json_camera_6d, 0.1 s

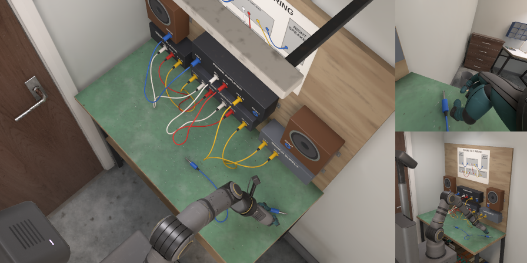R 239 264 1554, 41 2 91, 58 76 -28, 9, tips 14 24 91, 14 55 91, 5 37 62. Base. Camera 1593, 0 -39 -92
{"arm": {"position": [0.239, 0.264, 1.554], "rotation": [0.705, -0.644, -0.298, 0.581, 0.765, -0.278], "gripper": 0.009, "thumb": [0.014, 0.024, 0.091], "index": [0.014, 0.055, 0.091], "middle": [0.005, 0.037, 0.062]}, "base": [0.000, 0.000, 0.000]}

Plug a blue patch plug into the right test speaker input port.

{"arm": {"position": [0.239, 0.264, 1.557], "rotation": [0.744, -0.524, -0.414, 0.425, 0.850, -0.311], "gripper": 0.010, "thumb": [0.015, 0.023, 0.090], "index": [0.014, 0.055, 0.091], "middle": [0.005, 0.037, 0.063]}, "base": [0.000, 0.000, 0.000]}
